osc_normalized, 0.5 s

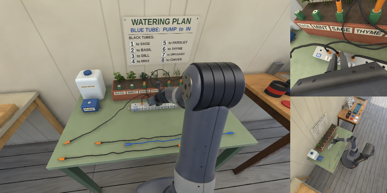R 587 59 72, 60 36 -72, 51 -86 0, 11. Base. Head -6 41. Camera 25 145 609, 75 -7 -66, -10 -100 0

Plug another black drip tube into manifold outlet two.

[0.025, 0.007, -0.009, 0.012, 0.000, -0.001, 1.00, 0.000, 0.000, 0.000, 0.000, 0.000]
